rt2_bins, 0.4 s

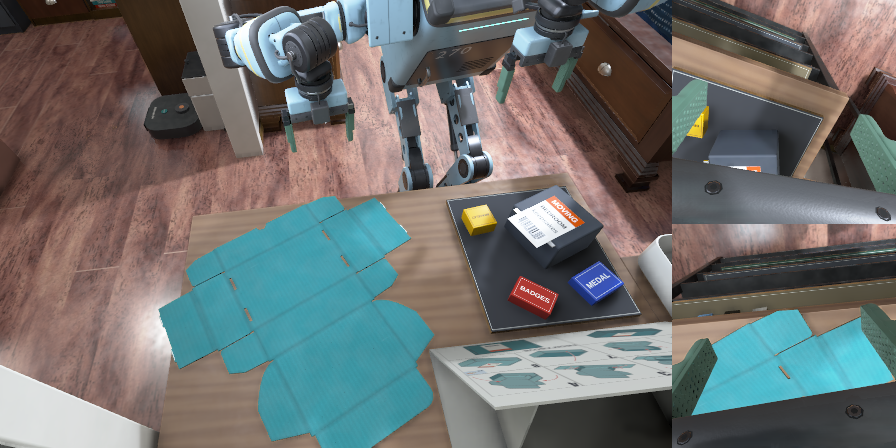R 377 -455 145, 0 0 -100, 0 100 0, 110. L 430 -38 211, 0 0 -100, 0 100 0, 110. Base. Camera 1019 -528 708, -59 8 -80, 22 97 -7

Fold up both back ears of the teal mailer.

0 128 128 128 128 128 128 0 128 128 128 128 128 128 0 135 89 126
